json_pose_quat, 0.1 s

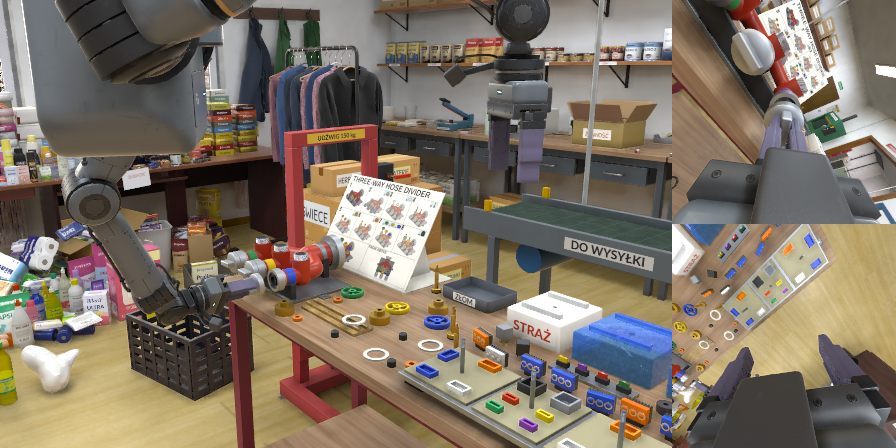R 529 -78 453, 0 0 -100, 0 -100 0, 94. L 132 552 65, 88 48 -1, 30 -54 79, 13. Base. Camera 160 -923 606, 13 96 -25, 99 -13 -2
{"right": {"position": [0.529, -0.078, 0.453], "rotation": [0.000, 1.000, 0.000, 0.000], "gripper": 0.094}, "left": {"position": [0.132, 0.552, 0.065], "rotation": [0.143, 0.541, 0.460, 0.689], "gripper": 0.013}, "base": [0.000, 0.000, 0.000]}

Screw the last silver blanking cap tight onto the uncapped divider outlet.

{"left": {"position": [0.144, 0.557, 0.065], "rotation": [0.145, 0.537, 0.458, 0.693], "gripper": 0.000}}
